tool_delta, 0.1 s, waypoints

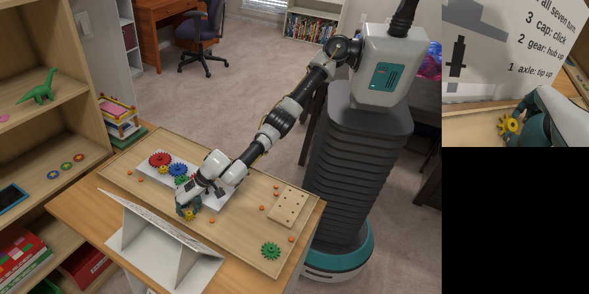R -103 852 645, 0 100 0, -96 0 -30, 13, tips 15 28 124, 15 68 125, 7 43 74, -10 41 66, -21 39 59. Base. Camera 886, 1 65 76, 100 -1 0

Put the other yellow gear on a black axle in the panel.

R500500501499500501495t500504500i500496500m500500500r500500500l500500500 B500501500
